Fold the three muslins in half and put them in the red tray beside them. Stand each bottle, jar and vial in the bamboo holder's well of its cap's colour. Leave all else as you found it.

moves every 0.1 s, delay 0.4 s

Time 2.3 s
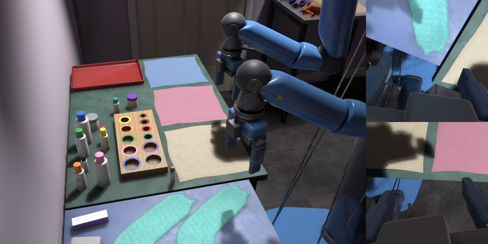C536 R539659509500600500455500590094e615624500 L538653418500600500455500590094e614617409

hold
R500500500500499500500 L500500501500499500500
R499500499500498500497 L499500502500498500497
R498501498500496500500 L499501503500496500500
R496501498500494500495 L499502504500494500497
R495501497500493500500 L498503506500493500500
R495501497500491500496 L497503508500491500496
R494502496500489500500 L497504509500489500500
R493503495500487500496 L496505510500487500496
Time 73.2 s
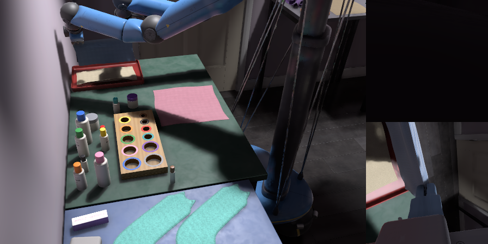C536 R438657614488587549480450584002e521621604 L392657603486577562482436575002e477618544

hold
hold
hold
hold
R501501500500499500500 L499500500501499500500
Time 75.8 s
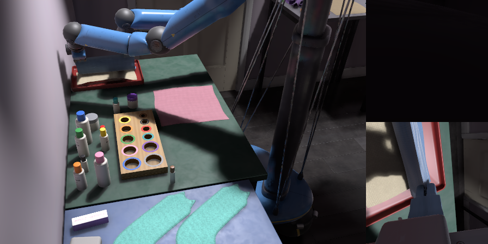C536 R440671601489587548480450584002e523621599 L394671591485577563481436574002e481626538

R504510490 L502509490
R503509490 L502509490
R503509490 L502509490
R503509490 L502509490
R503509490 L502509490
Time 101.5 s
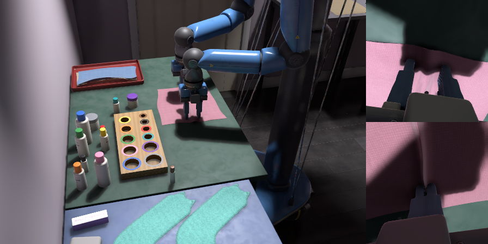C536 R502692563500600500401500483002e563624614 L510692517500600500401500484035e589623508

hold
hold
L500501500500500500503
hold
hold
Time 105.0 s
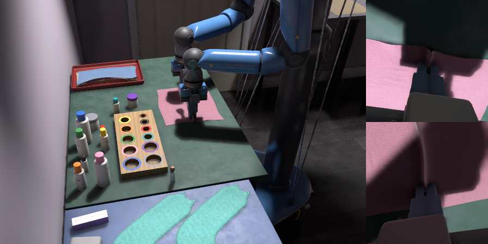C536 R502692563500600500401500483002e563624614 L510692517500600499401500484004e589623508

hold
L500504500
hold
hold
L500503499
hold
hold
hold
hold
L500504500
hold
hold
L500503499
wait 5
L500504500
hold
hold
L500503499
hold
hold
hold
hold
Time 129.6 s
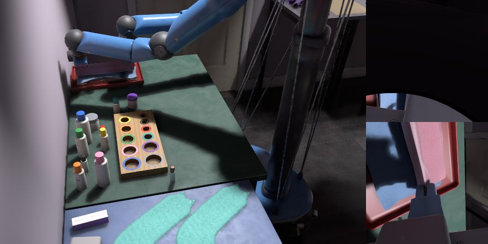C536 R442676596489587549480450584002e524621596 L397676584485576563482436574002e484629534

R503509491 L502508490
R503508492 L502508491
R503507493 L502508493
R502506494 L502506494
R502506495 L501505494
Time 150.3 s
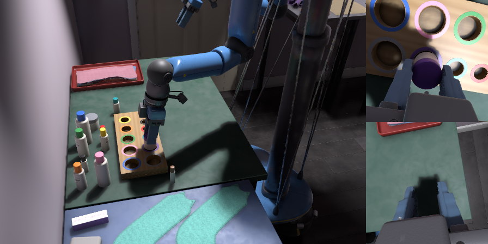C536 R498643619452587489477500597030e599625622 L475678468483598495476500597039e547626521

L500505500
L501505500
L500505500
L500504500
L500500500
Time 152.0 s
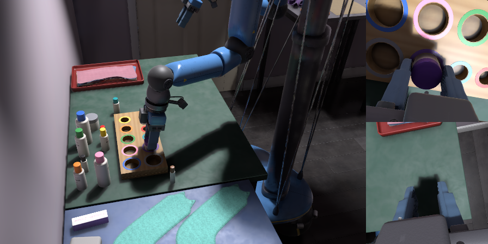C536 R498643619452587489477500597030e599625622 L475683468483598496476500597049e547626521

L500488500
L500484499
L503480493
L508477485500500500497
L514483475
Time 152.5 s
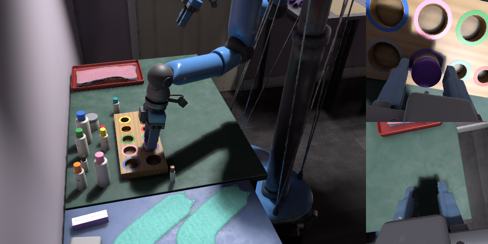C536 R498643619452587489477500597030e599625622 L475681468483598496476500597049e547626521

L519493466
L523499459500500499500
L525500456500500499497
L524501456
L522503460500500500497
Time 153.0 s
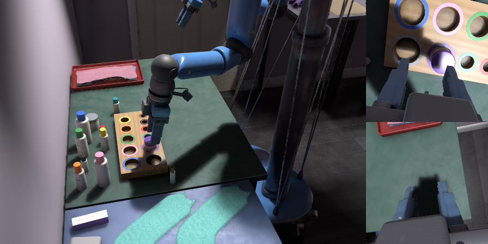C536 R498643619452587489477500597030e599625622 L479671460482598496476500597048e546625519

L515508472
L508513485499500499497
L504515494
L501514499499500500497
L500511501
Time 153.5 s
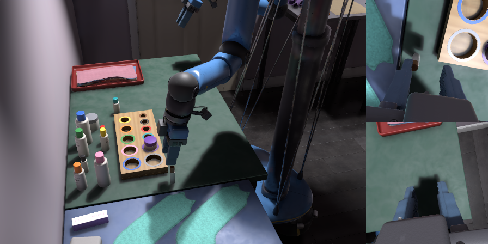C536 R498643619452587489477500597030e599625622 L492672438483598497477499597040e542624509

L500508501500500500497
hold
L500501500500500500497
hold
L500500500500500500497
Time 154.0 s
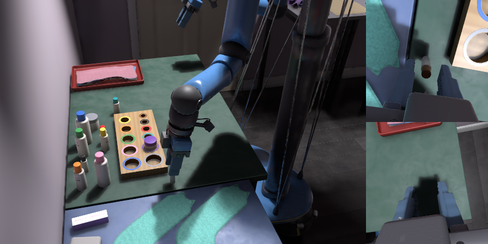C536 R498643619452587489477500597030e599625622 L493679435483598496477500597031e541624507

hold
L500499500500500500497
hold
L500500500500500500497
hold
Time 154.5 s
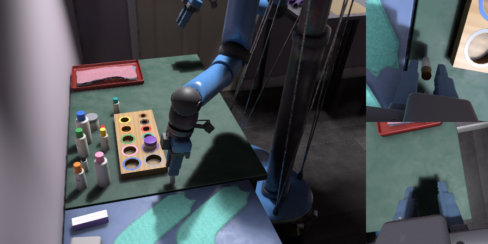C536 R498643619452587489477500597030e599625622 L493680435483598496477500597025e541624507

L500500500500500500497
hold
L500499500500500500497
hold
L500500500500500500497
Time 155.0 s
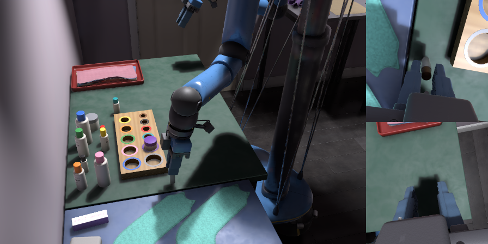C536 R498643619452587489477500597030e599625622 L493680435483598496477500597016e541624507

hold
L500500500500500500497
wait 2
L501497500
L501494500
L500490500
L500486501
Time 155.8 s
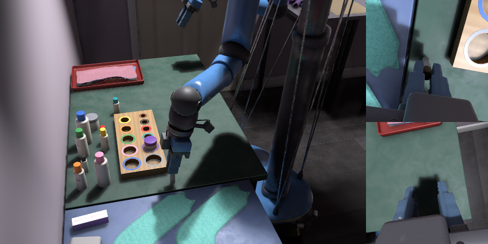C536 R498643619452587489477500597030e599625622 L493680435483599496477500597012e541624507

L499482503
L498481508
L496484519
L494490530
L492495537
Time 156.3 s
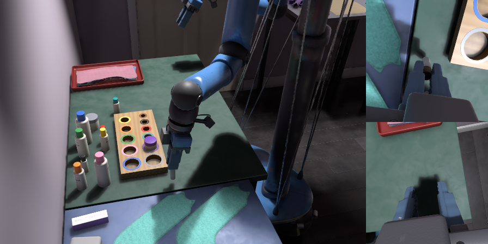C536 R498643619452587489477500597030e599625622 L493675435483598496477500597012e541624507

L491498540
L490500543
L490500544
L490500544
L490500543
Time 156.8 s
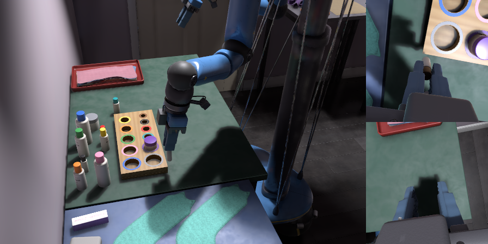C536 R498643619452587489477500597030e599625622 L490669450483599496477501597012e544625515

L488500541
L486500539
L483500538
L481500538
L479500537
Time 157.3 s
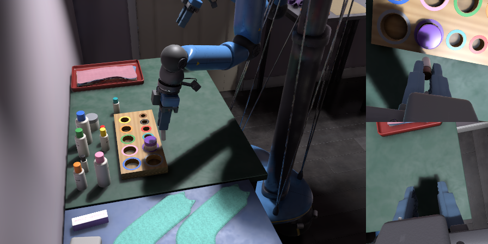C536 R498643619452587489477500597030e599625622 L484669473484599495477501597012e554625526

L479500535
L480500532
L482500529
L485500524
L488502519
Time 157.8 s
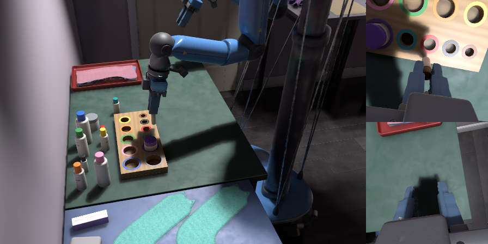C536 R498643619452587489477500597030e599625622 L475669494484599495477501597012e558625526

L492505514
L495506511
L497505507
L498503504
L498501502
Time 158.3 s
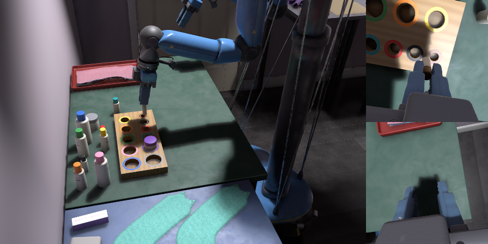C536 R498643619452587489477500597030e599625622 L466670508484599495477501597012e554625523

hold
L500500500
hold
hold
hold
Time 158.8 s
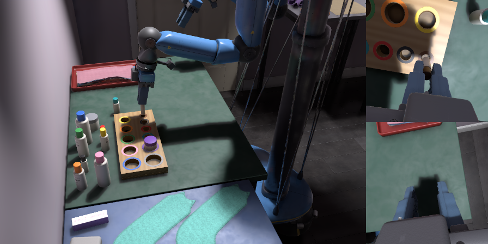C536 R498643619452587489477500597030e599625622 L465672511483599496477500597012e553626523

L500501500
L500502500
L500503500
L500504500
L500504500
L500505500
L500505500
L500505500
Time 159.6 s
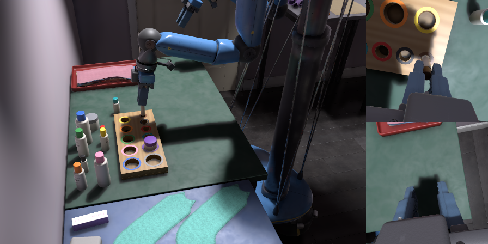C536 R498643619452587489477500597030e599625622 L465673511483599496477500597012e553626523

L500505500
L500505500
L500505499
L500506499
L501505500
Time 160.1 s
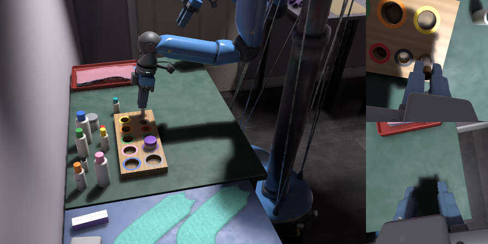C536 R498643619452587489477500597030e599625622 L465676511483599496477500597012e554626523

L500500500
hold
L500500500
hold
hold
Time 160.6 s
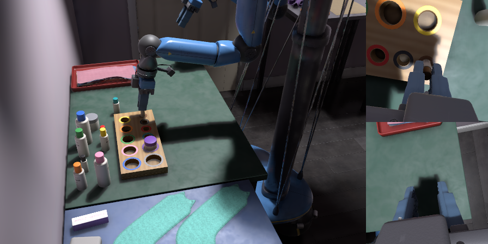C536 R498643619452587489477500597030e599625622 L465678511483598496477500597012e554625523

hold
L500500500500500500510
hold
hold
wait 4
L501497500
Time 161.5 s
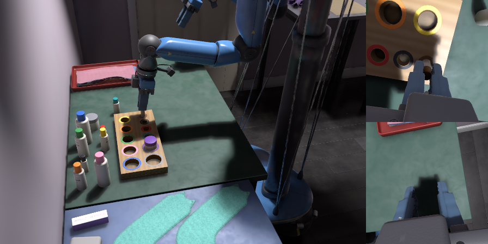C536 R498643619452587489477500597030e599625622 L465678511483598496477500597018e554625523

L501493500
L500489500
L499485500500500500509
L491485505
L478489512
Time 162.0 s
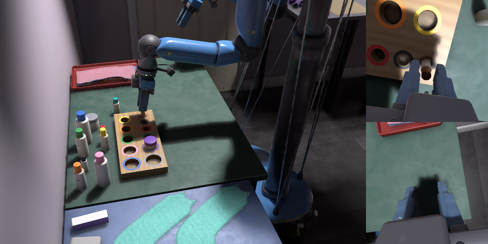C536 R498643619452587489477500597030e599625622 L465677511483598496477500597022e554625523

L467494518
L461498522
L460501522501500500500
L463503520
L473507515
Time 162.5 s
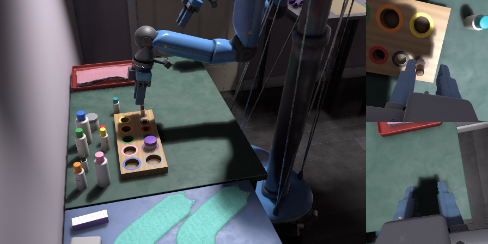C536 R499643619452587489477500597030e599625622 L461671513483598496477500597031e549626523

L484513510
L493516504
L499515501
L500511500
L500508500
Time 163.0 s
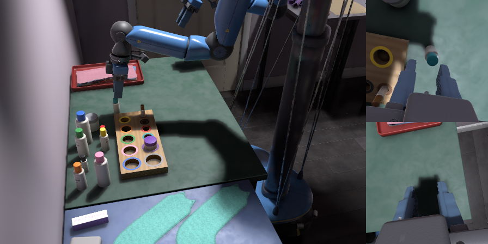C536 R498643619452587489477500597030e599625622 L441672524484599496477500597031e530623523

L500505500
hold
hold
L501499500500500500497
hold
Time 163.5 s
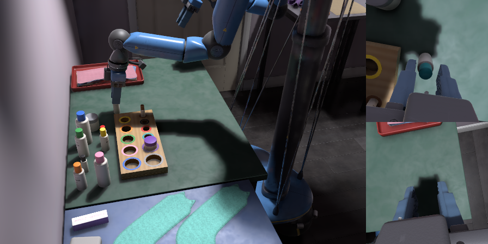C536 R498643619452587489477500597030e599625622 L439679525483599496477500597031e529623524

hold
L500500500500500500497
hold
L500500500500500500497
hold
L500499500500500500497
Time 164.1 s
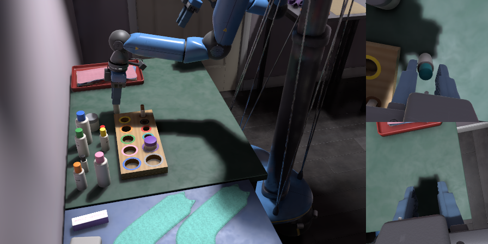C536 R498643619452587489477500597030e599625622 L439680525483599496477500597028e529623524

hold
L500500500500500500497
hold
L500500500500500500497
hold
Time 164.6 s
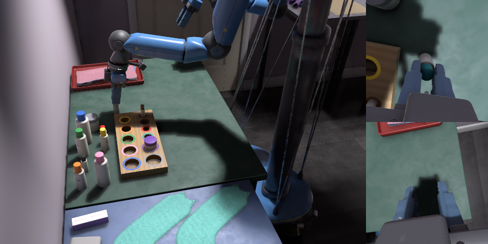C536 R498643619452587489477500597030e599625622 L439680525483599496477500597019e529623524

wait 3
L500496500
L500492500
L501487499
L502482497
L506479490
L511479482
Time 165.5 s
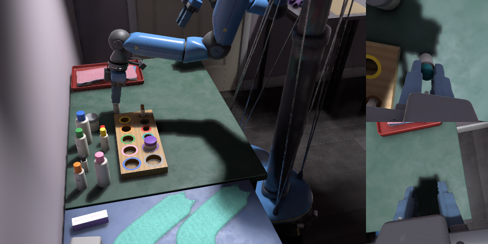C536 R498643619452587489477500597030e599625622 L439679525483599496477500597017e529623524

L516487473
L519495467
L522500462
L523500460
L524500462
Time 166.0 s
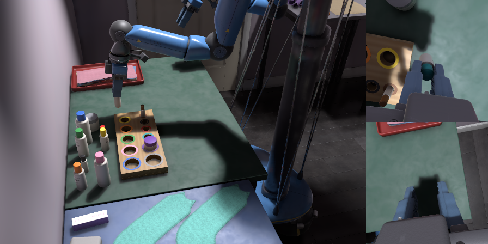C536 R498643619452587489477500597030e599625622 L443669519483599496477500597017e531624523

L526500466
L528500468
L529500470
L527500473
L523501477
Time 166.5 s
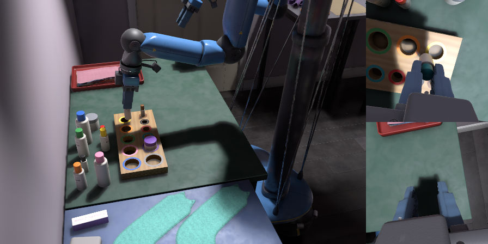C536 R498643619452587489477500597030e599625622 L455669499483599497477499597017e540625520

L518504482
L512506487
L508506492
L505505495
hold
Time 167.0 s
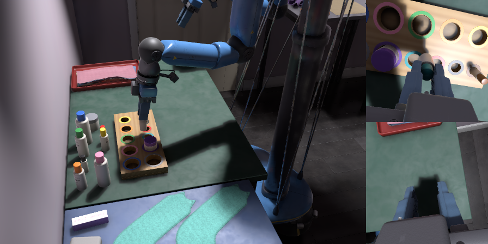C536 R498643619452587489477500597030e599625622 L469669484483599497477499597017e548626522

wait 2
L500500500
hold
L500501500
L500503500
L500504500
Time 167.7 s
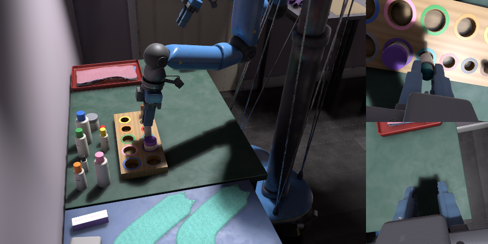C536 R498643619452587489477500597030e599625622 L472672481483599497477500597017e550626523

L500504500
L500504500
L500504500
L500504500
L500505500
L500505500
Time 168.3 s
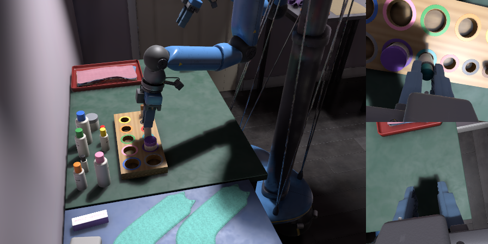C536 R498643619452587489477500597030e599625622 L472673481483599496477500597017e550626523

L500505500
L500505501
L500505501
L500504500
L500500500
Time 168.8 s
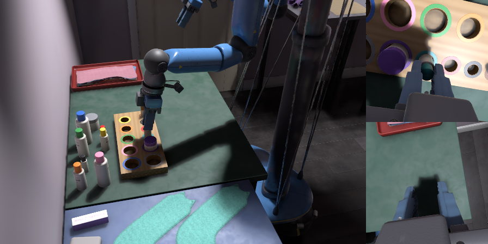C536 R498643619452587489477500597030e599625622 L472676481483599497477500597017e550626523

hold
hold
hold
hold
hold
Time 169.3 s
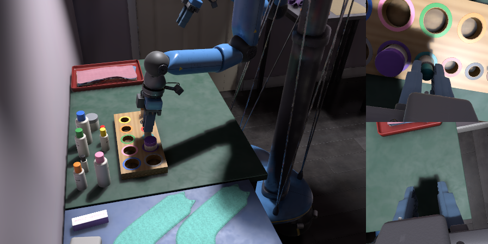C536 R498643619452587489477500597030e599625622 L472678481483599496477500597017e551626523

L500500500500500500510
hold
hold
hold
hold
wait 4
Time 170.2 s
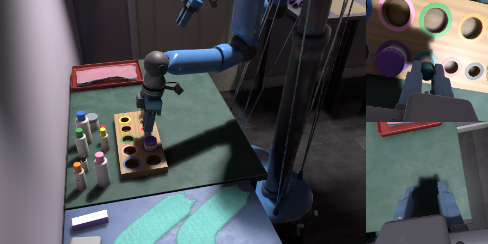C536 R498643619452587489477500597030e599625622 L472678481483599497477499597017e551626523

L500497499
L500494499
L500489500
L500484500
L494479499
L485476497500500500504
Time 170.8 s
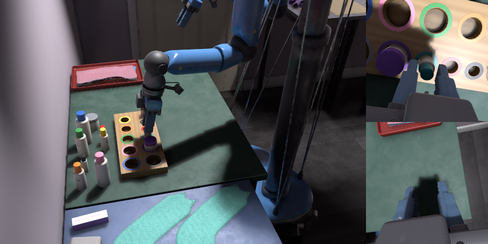C536 R498643619452587489477500597030e599625622 L472677481483599497477499597027e550626523

L473482493
L462492490
L455499489
L451500488499500500500
L453501488
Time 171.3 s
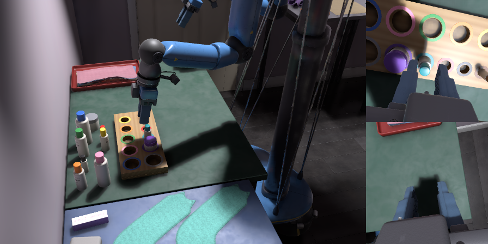C536 R498643619452587489477500597030e599625622 L467667480483598496477500597027e547626521

L458504490
L472509494500500501500
L487513497
L497515499
L501515500
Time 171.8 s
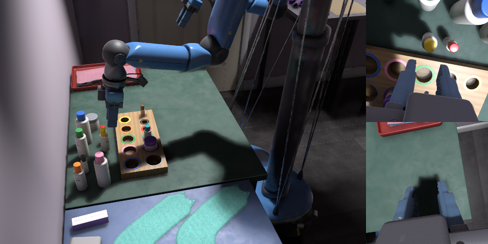C536 R498643619452587489477500597030e599625622 L443667474484599496477500597031e526622511

L502512500
L501508500
L500504500
L500502500
hold
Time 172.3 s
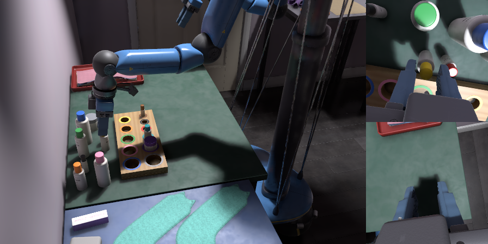C536 R498643619452587489477500597030e599625622 L437674473483598496477500597031e519619509

hold
L500499500500500500497
hold
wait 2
L500500500500500500497
hold
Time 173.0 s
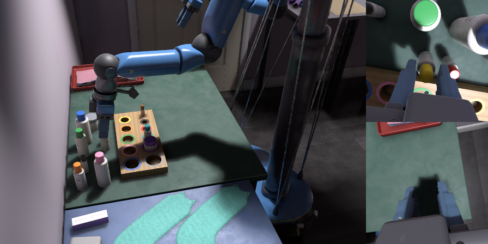C536 R498643619452587489477500597030e599625622 L437676472483598496477500597031e520619509

L500500500500500500497
hold
L500499500500500500497
hold
L500500500500500500497
